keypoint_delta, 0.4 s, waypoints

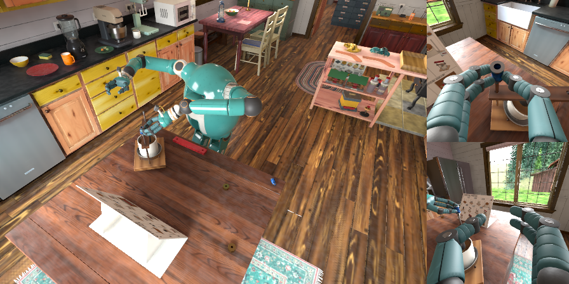R -505 651 1096, -5 -1 -100, -100 -3 5, 40, tips 0 -29 146, 12 28 147, -12 28 147. L -307 719 865, -87 46 -20, -20 5 98, 12, tips 0 15 145, 12 -17 146, -12 -12 147. Base. Camera 1898, 2 67 74, 100 -3 0

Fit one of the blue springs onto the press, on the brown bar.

R500500500504501500495501500t500500500i500500500m500500500 L497501499503499488498501512t500480491i500518493m500517492 B500500500
